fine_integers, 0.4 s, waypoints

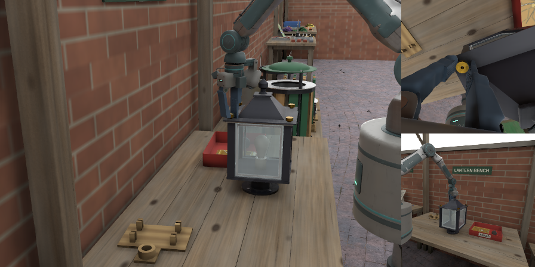R 588 -151 305, 1 0 -100, -50 -87 0, 23. Base. Camera 169 1272 684, 34 -90 -29, -94 -35 -1
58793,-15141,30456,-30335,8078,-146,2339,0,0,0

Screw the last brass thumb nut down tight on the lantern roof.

58348,-14293,30515,-24886,18991,-96,1857,-2,15,1
